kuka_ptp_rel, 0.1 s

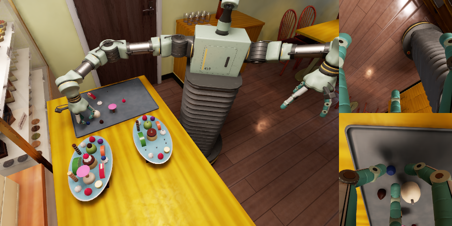R joints 85 79 -96 60 -115 96 -55, 393 -687 42, -1 0 -100, -99 -13 1, 34, tips 0 -25 146, 22 12 146, -22 13 146. L joints 130 58 -102 111 -109 129 -62, 392 310 311, 0 0 -100, 35 -94 0, 142, tips 0 82 147, 71 -41 147, -71 -41 147. Torso joints 333. Base. Camera 939 -186 766, -67 -4 -74, -11 99 4

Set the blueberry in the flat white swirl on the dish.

R: PTP_REL {A1 -0.03, A2 -0.10, A3 0.04, A4 0.35, A5 -0.06, A6 0.02, A7 0.70}
R: GRIP(33.1)
R: SET_thumb({thumb_x 0.0, thumb_y 2.0, thumb_z -0.5})
R: SET_index({index_x -1.6, index_y -1.2, index_z -0.5})
R: SET_middle({middle_x 2.0, middle_y -1.0, middle_z -0.5})
